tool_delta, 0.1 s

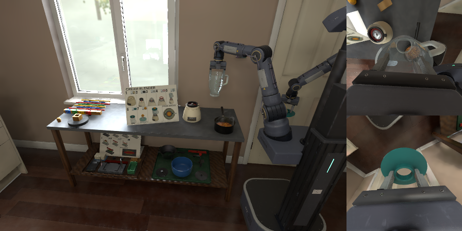R 848 662 1304, 13 97 23, -87 0 49, 55. L 320 444 1395, 0 100 0, 99 0 -13, 80. Base. Camera 811, 0 48 88, 100 0 0

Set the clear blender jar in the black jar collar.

R500500500500500500490 L499500499500500500503 B504500502
